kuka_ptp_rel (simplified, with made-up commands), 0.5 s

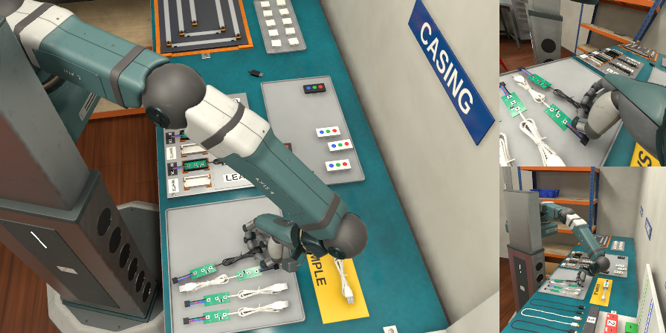R joints 106 84 43 98 -139, -109 -465 0, -31 34 -89, 74 67 0, 4, tips 19 33 106, 19 60 108, 6 44 67. Torso joints 682. Base. Camera -465 -537 846, 55 12 -82, 20 -98 -1

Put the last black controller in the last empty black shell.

PTP_REL {A1 -0.01, A2 -3.54, A3 3.43, A4 0.12, A5 0.01}
GRIP(0.0)
SET_thumb({thumb_x -1.4, thumb_y -5.3, thumb_z 3.3})
SET_index({index_x -1.4, index_y 4.9, index_z 3.8})
SET_middle({middle_x 0.0, middle_y 1.0, middle_z -2.4})
